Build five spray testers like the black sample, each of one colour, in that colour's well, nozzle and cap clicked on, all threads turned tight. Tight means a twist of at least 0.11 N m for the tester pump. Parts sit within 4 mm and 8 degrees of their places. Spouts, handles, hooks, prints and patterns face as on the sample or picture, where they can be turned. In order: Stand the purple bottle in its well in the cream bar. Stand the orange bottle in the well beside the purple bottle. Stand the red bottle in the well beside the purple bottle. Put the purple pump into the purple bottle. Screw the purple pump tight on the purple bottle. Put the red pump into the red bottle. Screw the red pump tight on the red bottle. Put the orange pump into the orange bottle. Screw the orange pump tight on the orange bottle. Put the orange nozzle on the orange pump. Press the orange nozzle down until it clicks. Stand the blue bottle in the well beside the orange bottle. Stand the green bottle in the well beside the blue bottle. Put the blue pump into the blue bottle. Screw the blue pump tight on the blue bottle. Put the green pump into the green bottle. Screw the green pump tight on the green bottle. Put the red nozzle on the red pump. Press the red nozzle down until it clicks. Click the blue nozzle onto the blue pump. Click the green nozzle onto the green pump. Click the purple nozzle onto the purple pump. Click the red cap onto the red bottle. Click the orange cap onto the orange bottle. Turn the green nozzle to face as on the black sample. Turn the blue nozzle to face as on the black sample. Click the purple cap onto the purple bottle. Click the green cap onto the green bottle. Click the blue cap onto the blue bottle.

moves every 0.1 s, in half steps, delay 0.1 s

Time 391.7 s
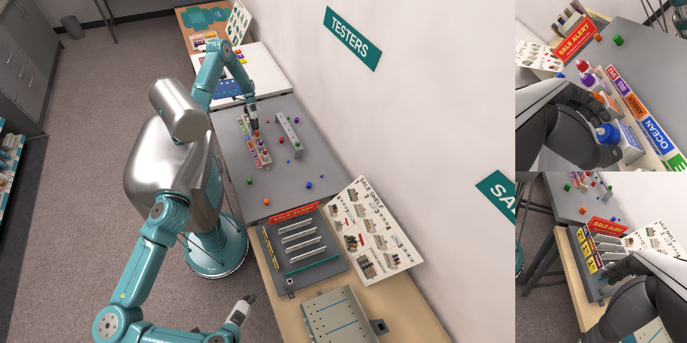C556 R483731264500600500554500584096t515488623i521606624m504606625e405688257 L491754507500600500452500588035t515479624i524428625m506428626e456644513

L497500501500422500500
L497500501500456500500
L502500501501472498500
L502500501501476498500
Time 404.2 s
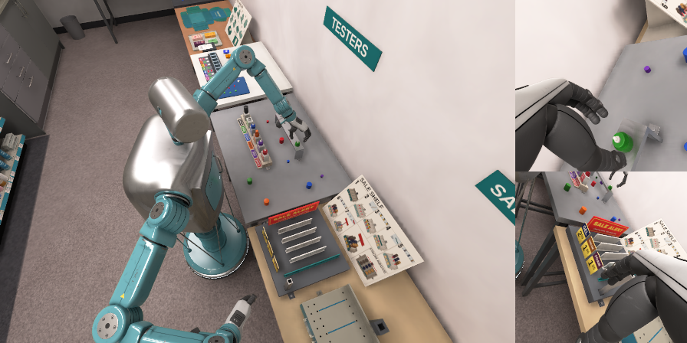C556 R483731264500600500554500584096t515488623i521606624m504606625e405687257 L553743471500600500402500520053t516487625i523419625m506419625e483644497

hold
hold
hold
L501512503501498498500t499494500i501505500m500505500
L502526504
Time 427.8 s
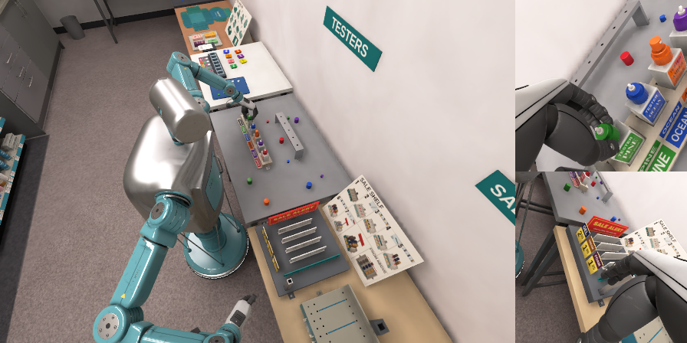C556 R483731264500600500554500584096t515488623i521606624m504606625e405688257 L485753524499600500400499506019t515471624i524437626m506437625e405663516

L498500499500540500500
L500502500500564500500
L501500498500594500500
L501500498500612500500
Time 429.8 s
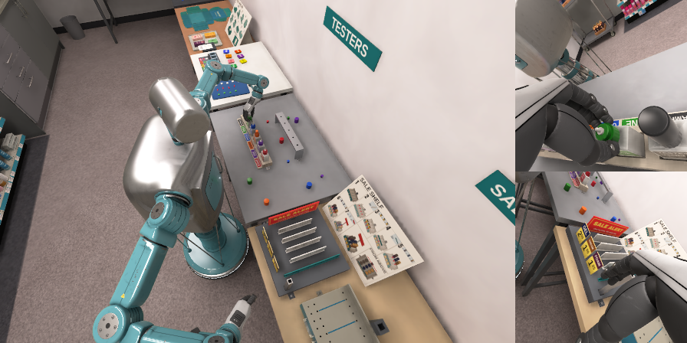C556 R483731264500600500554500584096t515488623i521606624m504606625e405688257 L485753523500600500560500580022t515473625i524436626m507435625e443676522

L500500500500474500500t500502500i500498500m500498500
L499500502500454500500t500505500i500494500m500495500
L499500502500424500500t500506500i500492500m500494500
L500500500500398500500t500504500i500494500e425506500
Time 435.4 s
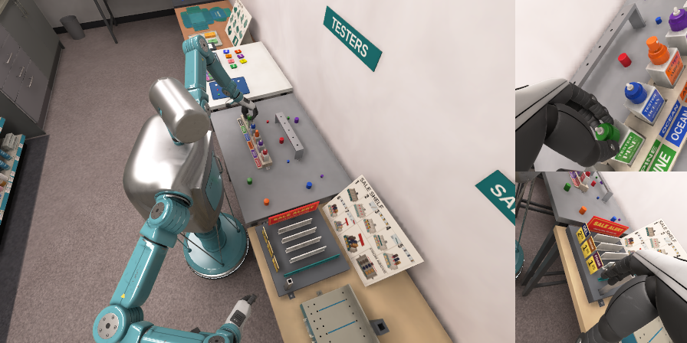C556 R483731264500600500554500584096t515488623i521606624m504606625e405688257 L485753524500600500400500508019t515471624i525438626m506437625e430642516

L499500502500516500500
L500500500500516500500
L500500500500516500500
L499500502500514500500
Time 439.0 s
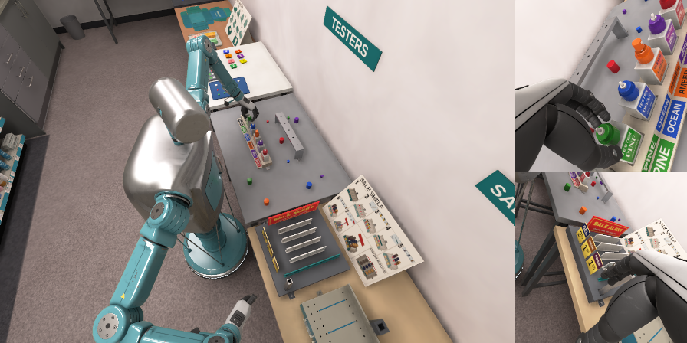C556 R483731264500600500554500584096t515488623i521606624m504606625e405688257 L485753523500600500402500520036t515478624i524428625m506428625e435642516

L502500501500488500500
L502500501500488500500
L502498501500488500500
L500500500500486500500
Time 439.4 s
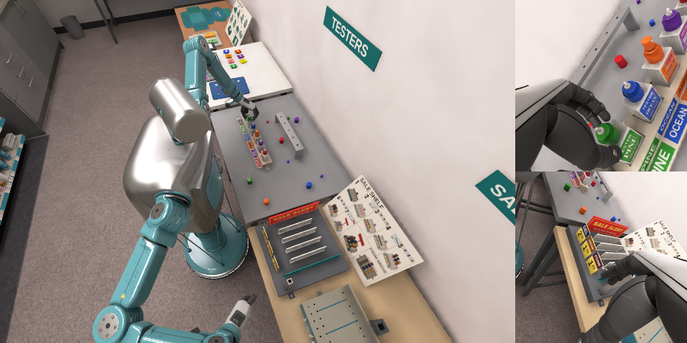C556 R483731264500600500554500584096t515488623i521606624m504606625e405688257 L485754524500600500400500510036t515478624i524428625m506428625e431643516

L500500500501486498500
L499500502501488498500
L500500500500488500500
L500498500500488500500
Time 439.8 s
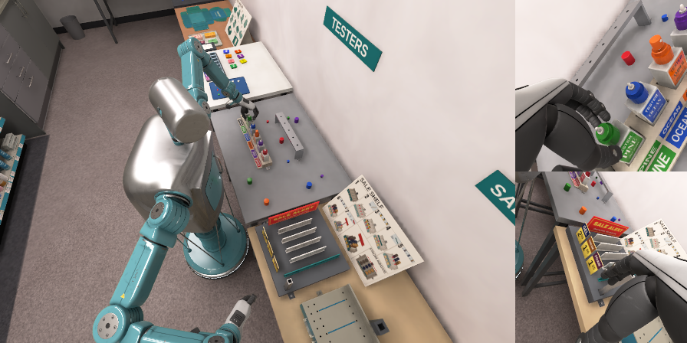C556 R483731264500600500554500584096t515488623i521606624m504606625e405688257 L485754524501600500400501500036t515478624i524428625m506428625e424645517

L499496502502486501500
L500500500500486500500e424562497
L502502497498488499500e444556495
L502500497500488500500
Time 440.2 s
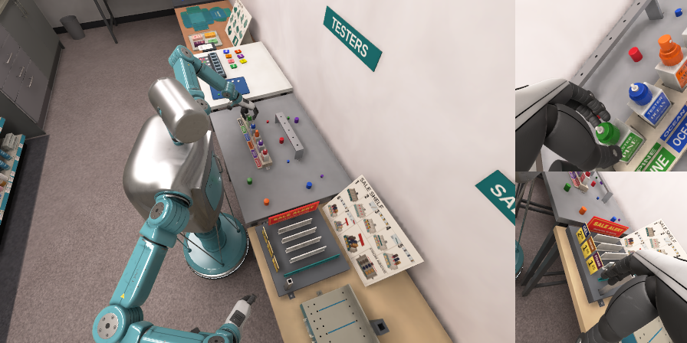C556 R483731264500600500554500584096t515488623i521606624m504606625e405688257 L485754524500600500400500490036t515478624i524428625m506428625e410655516

L503500499500488500500
L502498501500488500500
L499500502500486500500
L500500500500470500500e474534493
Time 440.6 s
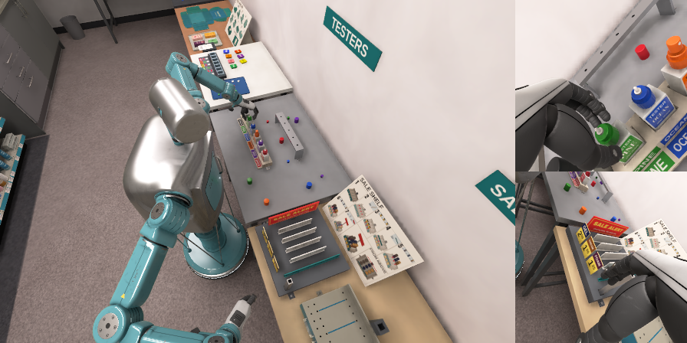C556 R483731264500600500554500584096t515488623i521606624m504606625e405688257 L485754523500600500402500483036t515478624i524428625m506428625e404662515

L501500498500444500500e472550492
L502498501500426500500
L502498501500412500500
L502500501500396500500
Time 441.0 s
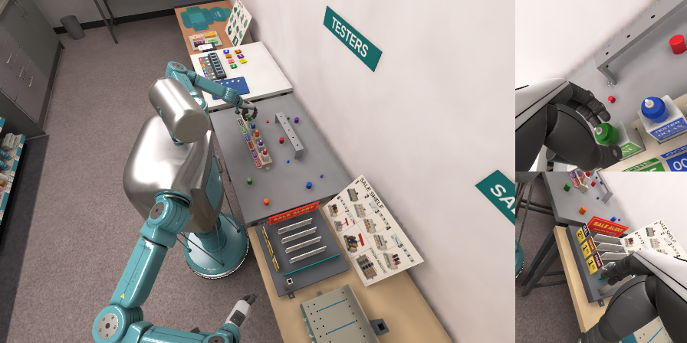C556 R483731264500600500554500584096t515488623i521606624m504606625e405688257 L485754523500600500418500442036t515478624i524428625m506428625e399672514

L502500501502400501500
L500500500502420501500e566526523
L498500499502450501500
hold
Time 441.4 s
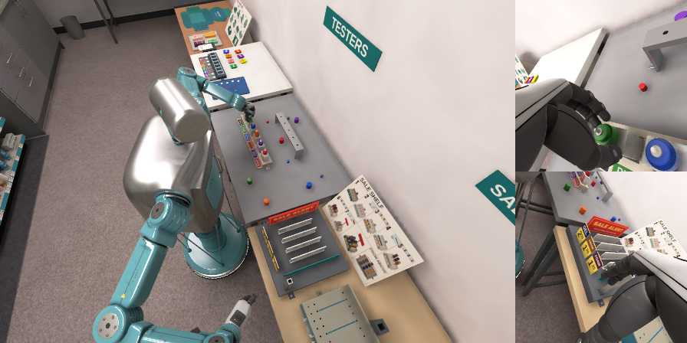C556 R483731264500600500554500584096t515488623i521606624m504606625e405688257 L485753523501600500470500405036t515478624i524428625m506428625e409682518

L499500502
L499500502499500502500
hold
L500500500500500500500
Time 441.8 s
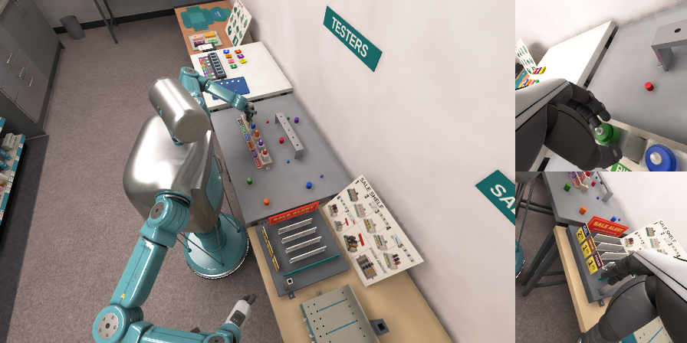C556 R483731264500600500554500584096t515488623i521606624m504606625e405688257 L485753524500600500474500403036t515478624i524428625m506428625e411682518

Le496516495
Le485532490
Le483546485
Le483550482
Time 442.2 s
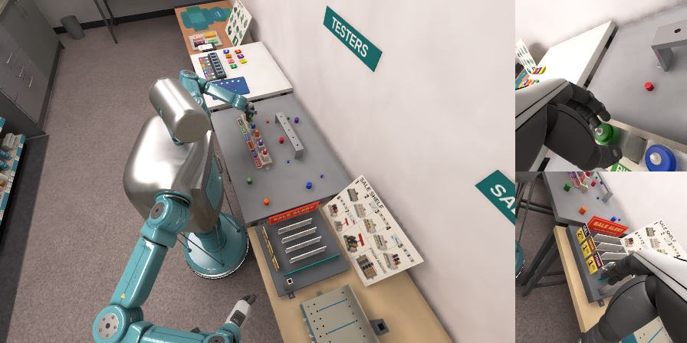C556 R483731264500600500554500584096t515488623i521606624m504606625e405688257 L485753524500600500474500403036t515478624i524428625m506428625e410685518

Le482554479
Le486554477
Le486560473
Le490560470
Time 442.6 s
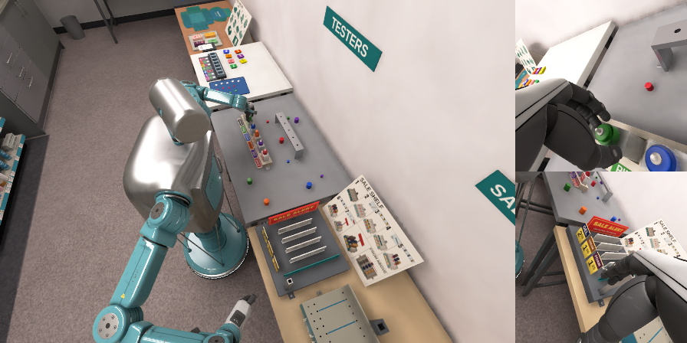C556 R483731264500600500554500584096t515488623i521606624m504606625e405688257 L485753524500600500474500403036t515478624i524428625m506428625e407696513

L500502500e495542478
hold
hold
L500500500500502500500t500499500i500501500m500501500
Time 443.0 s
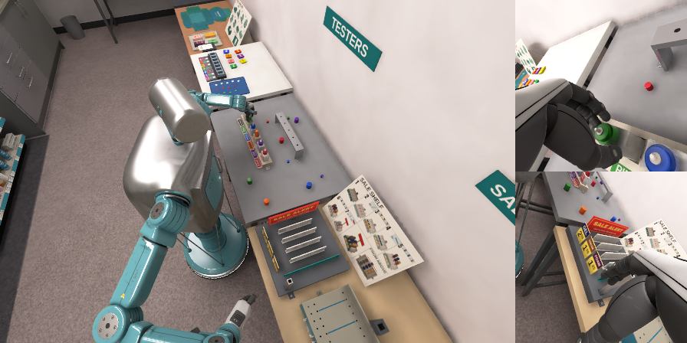C556 R483731264500600500554500584096t515488623i521606624m504606625e405688257 L485754524500600500474500403036t515478624i524428625m506428625e405705509

L500500500500504500500t500495500i500504500m500504500
L500500500500506500500
L500500500500506500500i500504500m500504500
L500500500500508500500t500496500i500504500m500504500
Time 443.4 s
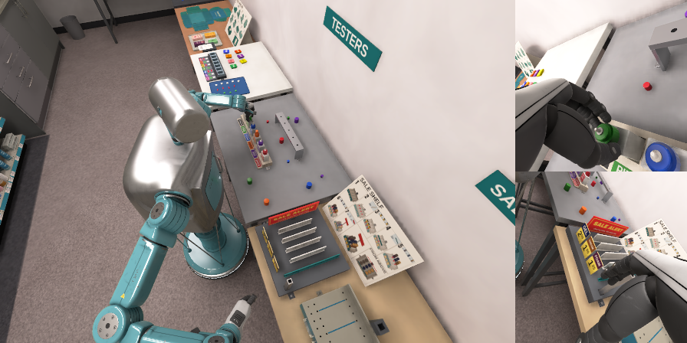C556 R483731264500600500554500584096t515488623i521606624m504606625e405688257 L485754524500600500471500404028t515474624i524431625m506431625e405704509

L500500500500514500500i500504500m500504500
L500500500500536500500t500496500i500504500m500504500e471472498
L500500500500562500500t500501500i500505500m501500500e454450497
L498502499497588501500i500505500
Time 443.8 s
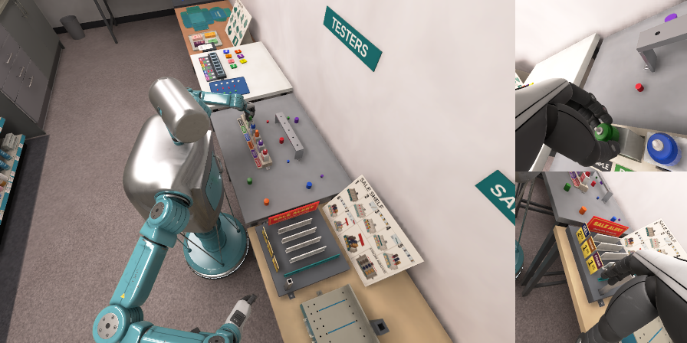C556 R483731264500600500554500584096t515488623i521606624m504606625e405688257 L485754524500600500453500412022t515472624i524435625m506435625e401702509

L498502499497602501500t500495499i499501499m500502499
L500500500501594498500t501488497i499503498m500505498e480422509
L500500500499582497500t502481495i498505498m499508498
L500500500498574499500t501483495i499507498m500508497e525420525
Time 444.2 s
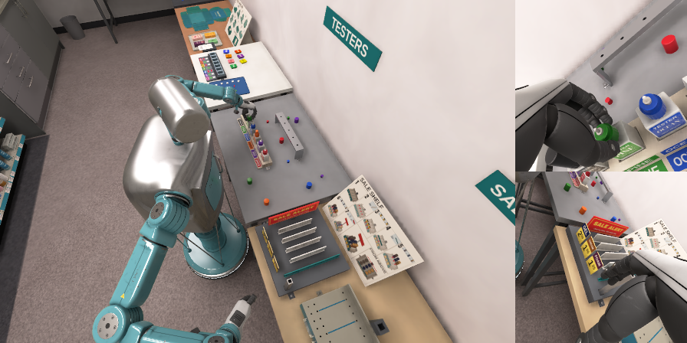C556 R483731264500600500554500584096t515488623i521606624m504606625e405688257 L485754523499600500408499461021t516471624i524436625m507435625e393686509

L502500501500566500500i499508498
L501500503501560498500e524474515
L502500501501558498500
L500500500500562500500m499508497
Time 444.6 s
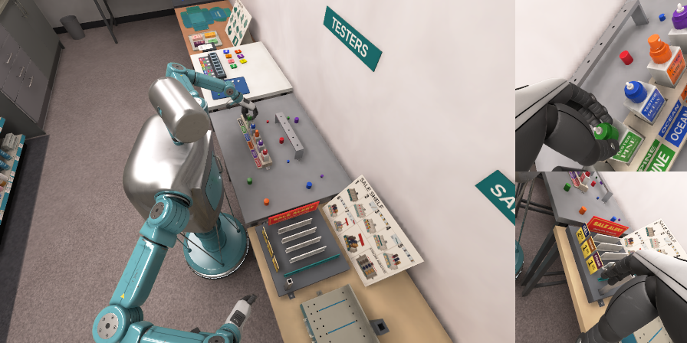C556 R483731264500600500554500584096t515488623i521606624m504606625e405688257 L485754524500600500400500508020t516470624i524436625m507435625e399673514

L501502498499580502500
L501502498500600500500e552544519
L501500498498610499500
L501500498500614500500
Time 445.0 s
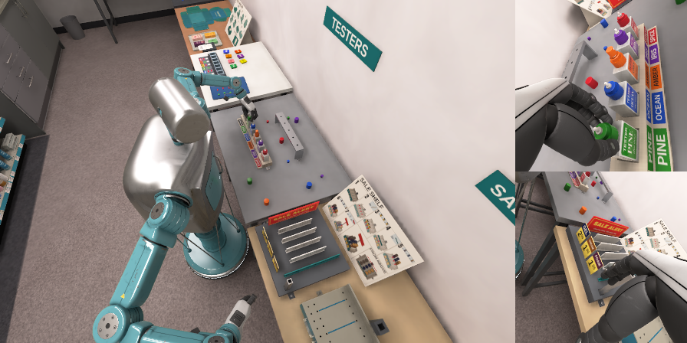C556 R483731264500600500554500584096t515488623i521606624m504606625e405688257 L485754524500600500424500565019t516470624i524437625m506435625e405681516

L501500498500614500500
L500500500502614501500
L499500502502614501500e614470515
L500502500501614503500
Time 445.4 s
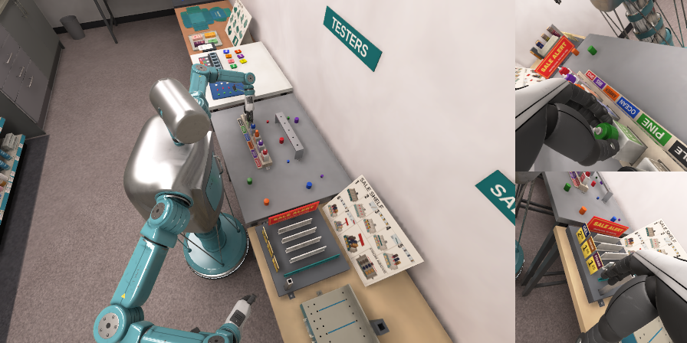C556 R483731264500600500554500584096t515488623i521606624m504606625e405689257 L485754524501600500496500600019t516470624i524436625m506435625e426680522

L499502497501600503500
L498502499502582501500
L500502500502550501500
Lt499490498i499505499m500506498
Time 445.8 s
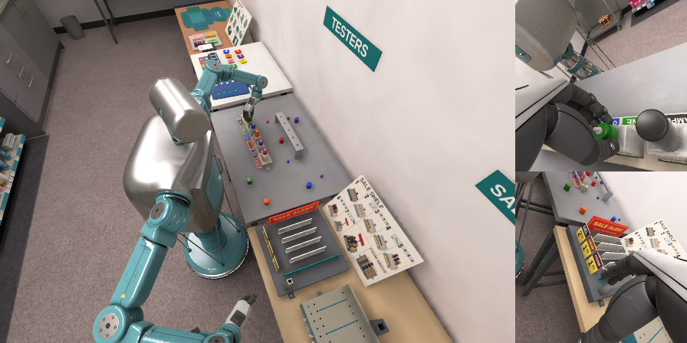C556 R483731264500600500554500584096t515488623i521606624m504606625e405688257 L485754523501600500555500584019t516470624i524436625m506435625e442676522

hold
L500500500
Lt500492498i499504499m500505499
L500500500500498500500t500497499i500501499m500502499
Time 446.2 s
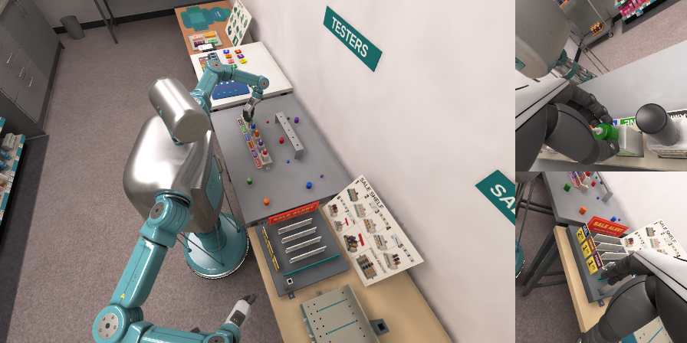C556 R483731264500600500554500584096t515488623i521606624m504606625e405688257 L485754524500600500562500579020t515471624i524437625m506435625e444676522

L500502500500496500500t501500500i500499500m500499500
L500502500500492500500t500501500i500498500
L500500500500490500500t500501500i500498500m500498500
L500500500500490500500t500502500i500497500m500498500
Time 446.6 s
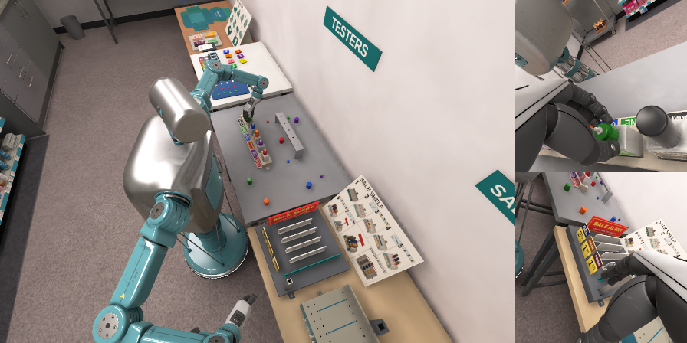C556 R483731264500600500554500584096t515488623i521606624m504606625e405688257 L485754524500600500558500581023t515472625i524435625m506434625e444676522

L500500500500490500500t500505500i500494500m500495500
L500500500500488500500t500505500
L500500500500484500500
L500500500500476500500
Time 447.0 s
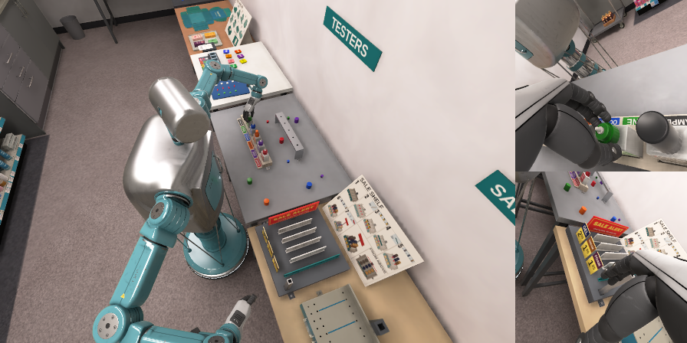C556 R483731264500600500554500584096t515488623i521606624m504606625e405688257 L485754523500600500551500586033t515477625i524429625m506429625e442676522

L500500500500466500500
L498500499500438500500
L498500499500406500500
L497500501500388500500
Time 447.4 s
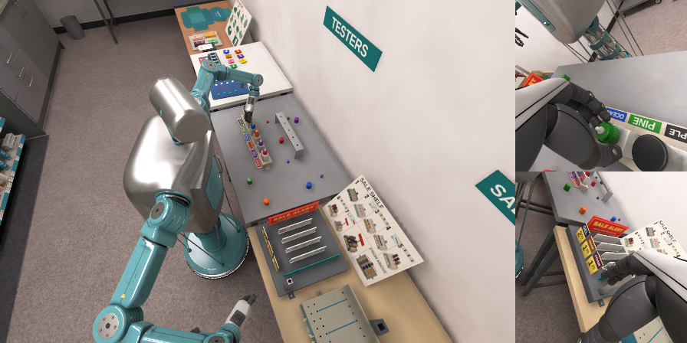C556 R483731264500600500554500584096t515488623i521606624m504606625e405688257 L485754523500600501526499597034t515478624i524429625m506429625e437676522

L499500502498384499500
L500500500499382497500e388508479
L500500500501382498500
L500498500501390498500
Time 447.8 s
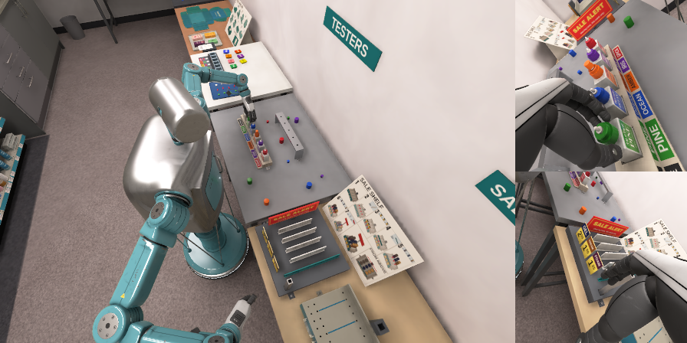C556 R483731264500600500554500584096t515488623i521606624m504606625e405688257 L485754524499600500436499577034t515478624i524429625m506429625e416678520

L500498500500396500500
L501498498501416498500
L501498498499444497500
L500500500499464497500
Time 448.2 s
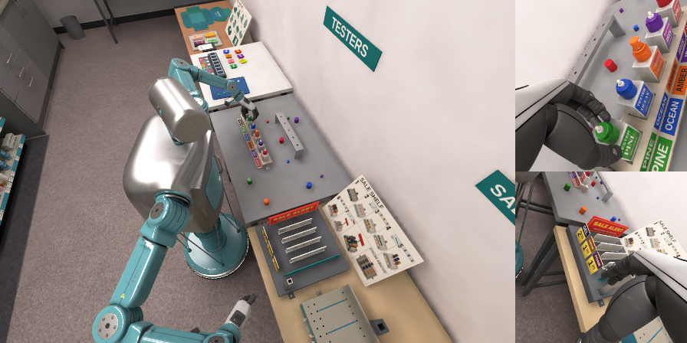C556 R483731264500600500554500584096t515488623i521606624m504606625e405688257 L485754524499600501402499520034t515478624i524429625m506429625e403670516

L500500500500472500500
L500500500500472500500e524458503
L501500498498472499500
L502500497498472499500
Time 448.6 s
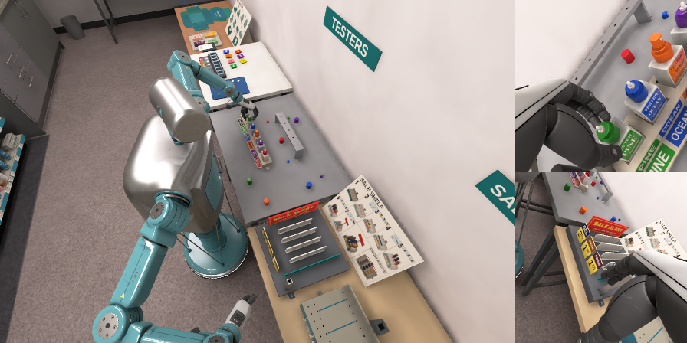C556 R483731264500600500554500584096t515488623i521606624m504606625e405688257 L485754524500600501400500498034t515478624i524429625m506429625e406660516

L501500498500472500500
L499500502500468500500
L499500502500450500500e462556488
L500502500500432500500
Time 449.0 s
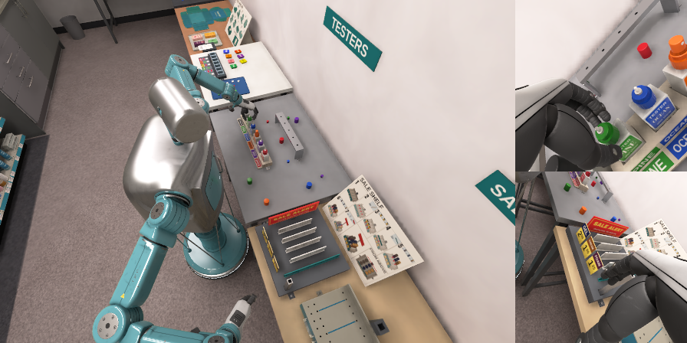C556 R483731264500600500554500584096t515488623i521606624m504606625e405688257 L485754523500600500402500479034t515478624i524429625m506429625e402665515

L502500501500422500500
L502498501500406500500
Re500498500 L501498503502394501500e546562517
L502498501503406499500
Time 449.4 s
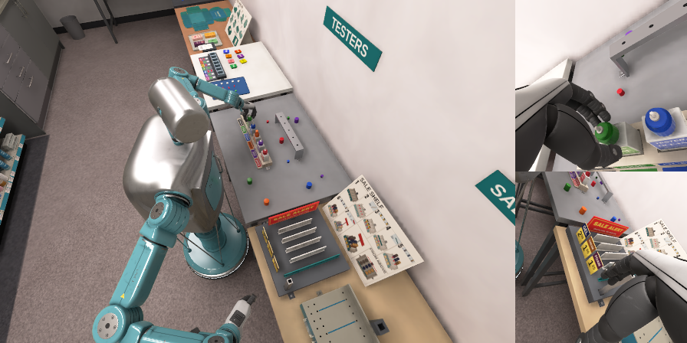C556 R483731264500600500554500584096t515488623i521606624m504606625e405688257 L485754523500600499436499423034t515478624i524429625m506429625e399679514

L500500500502430501500
L497500501502462501500
hold
L500502500499498502500
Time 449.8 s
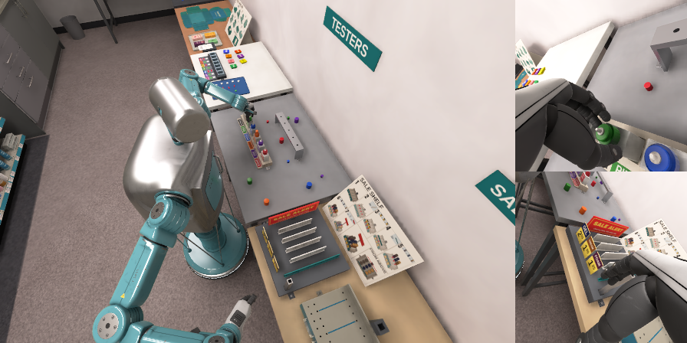C556 R483731264500600500554500584096t515488623i521606624m504606625e405688257 L485754524501600501474501403034t515478624i524429625m506429625e410684518

L500502500
hold
Lt500496500i500502500m500503500
L500500500500504500500t500494500i500505500m500505500
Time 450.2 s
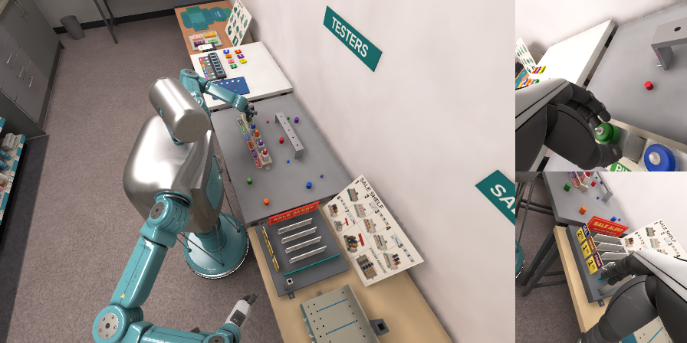C556 R483731264500600500554500584096t515488623i521606624m504606625e405688257 L485754524500600500474500403034t515478624i524429625m506429625e411684518

L500500500500506500500t500494500m500505500
L500500500500506500500t500495500i499505500m500505500
L500500500500506500500t500495500i499505500m500505500
L500500500500508500500t500500499i500505500m500505500
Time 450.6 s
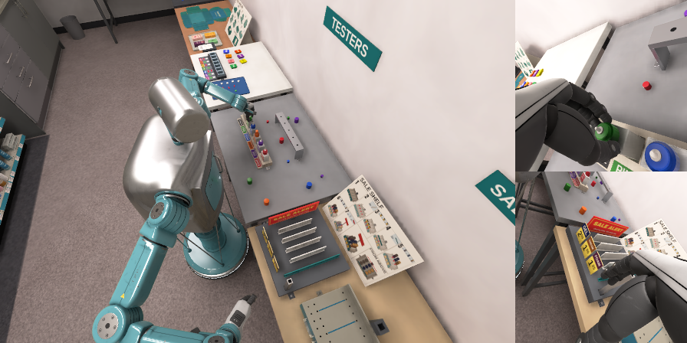C556 R483731264500600500554500584096t515488623i521606624m504606625e405688257 L485754524500600500471500404024t515472625i524434625m506434625e410684518

L500500500500510500500t500496499i500501500m500502499
L500500500500518500500t501489497i499503499m500503498
L500500500498532499500t501482495i499505498m500505497
L498502499498564499500t501482495i499507498m500507497
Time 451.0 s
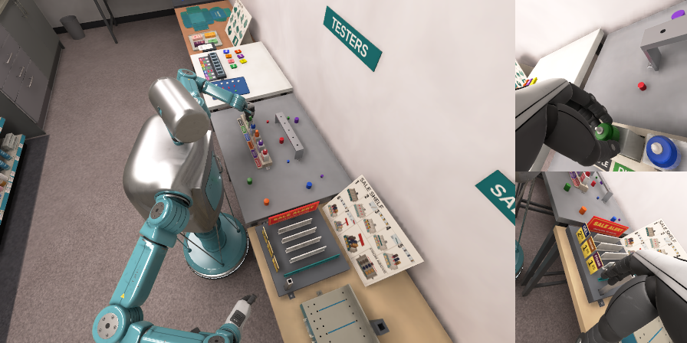C556 R483731264500600500554500584096t515488623i521606624m504606625e405688257 L485754524500600500463500407022t516472624i524435626m506436625e408683517

L498502499500594500500i499509497m500508497
L497502501500598500500
L500502500498588499500
L502500501498576499500i499508498
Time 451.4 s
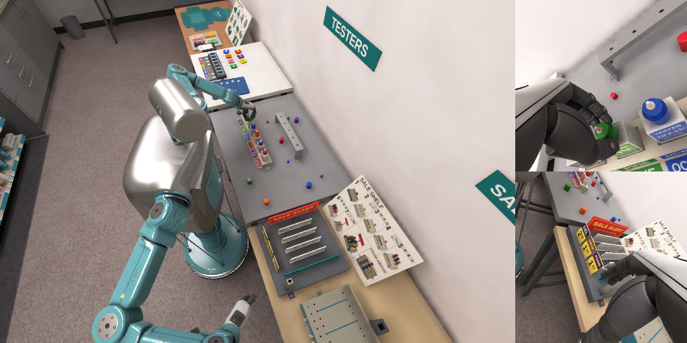C556 R483731264500600500554500584096t515488623i521606624m504606625e405688257 L485754523499600500414499449019t516470624i524436625m507436625e399675514

L502500501501558498500
L502500501501536498500
L501500498500518500500
hold
